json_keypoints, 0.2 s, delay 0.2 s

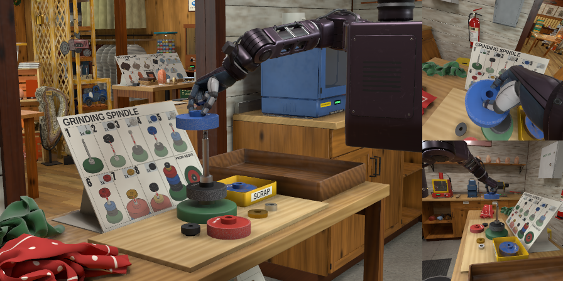R 521 -67 1143, 10 49 -86, 98 -21 0, 16, tips 12 20 104, 13 59 105, 6 38 52, -8 35 47, -18 35 43. Base. Camera -282 1151 1325, 53 -83 -17, -85 -53 -2
{"arm": {"points": [508.9, -126.1, 1247.1, 503.8, -63.2, 1143.5, 538.6, -70.8, 1143.3], "thumb": [12.1, 20.2, 104.3], "index": [12.6, 59.1, 105.3], "middle": [5.6, 37.7, 52.5], "ring": [-8.0, 35.2, 47.4], "little": [-18.1, 34.9, 42.7]}, "base": [0.0, 0.0, 0.000]}

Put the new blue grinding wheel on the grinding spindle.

{"arm": {"points": [522.7, -188.7, 1244.9, 530.0, -128.1, 1141.0, 549.8, -134.0, 1141.0], "thumb": [16.7, 56.2, 87.3], "index": [19.0, 23.2, 87.2], "middle": [5.6, 37.4, 52.5], "ring": [-8.1, 34.7, 48.1], "little": [-17.9, 34.9, 42.6]}, "base": [0.1, 0.1, 0.000]}
